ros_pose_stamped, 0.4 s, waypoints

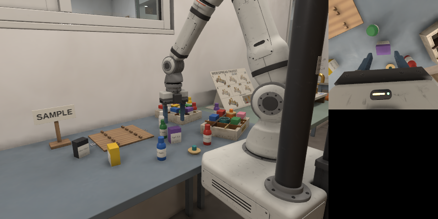R 418 122 104, 0 0 -100, -17 -99 0, 64. Base. Camera -288 583 368, 83 -49 -25, -51 -86 -3
pose: {position: {x: 0.4176, y: 0.1221, z: 0.1043}, orientation: {x: -0.996, y: 0.085, z: 0.002, w: 0.001}}
gripper: {position: 0.0639}
base: {forward: 0.0000, left: 0.0000, turn_left: 0.000}

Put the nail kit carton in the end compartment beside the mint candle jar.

pose: {position: {x: 0.4181, y: 0.1218, z: 0.0618}, orientation: {x: -0.996, y: 0.087, z: 0.001, w: 0.002}}
base: {forward: 0.0001, left: 0.0000, turn_left: 0.000}
